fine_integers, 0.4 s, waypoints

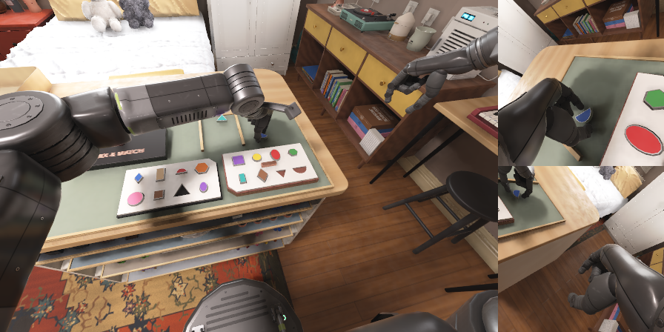R 474 -497 145, -1 0 -100, 90 43 -1, 24, tips 15 20 124, 15 74 126, 6 43 74, -10 40 66, -22 39 60. L 551 -160 24, 0 0 -100, -80 59 0, 16, tips 15 -25 124, 15 -70 125, 6 -43 74, -10 -40 66, -21 -39 60. Base. Camera 152 -21 417, 58 -16 -80, -22 -98 3
47436,-49748,14485,-16765,-26504,63,2384,1533,1973,12430,1538,7410,12573,646,4303,7370,-996,3979,6563,-2163,3934,5956,55069,-16041,2379,14152,-28043,8,1596,1507,-2533,12418,1498,-6958,12528,614,-4302,7350,-956,-4007,6572,-2098,-3913,5977,0,0,0

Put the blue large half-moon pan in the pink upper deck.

47439,-49735,14487,-16763,-26504,64,2431,1545,2032,12433,1540,7383,12570,646,4316,7354,-995,3960,6537,-2125,3869,5878,55057,-16040,2324,14149,-28039,-15,695,1511,-3129,12418,1488,-6314,12554,626,-4321,7355,-958,-4007,6570,-2077,-3914,5993,3,13,3
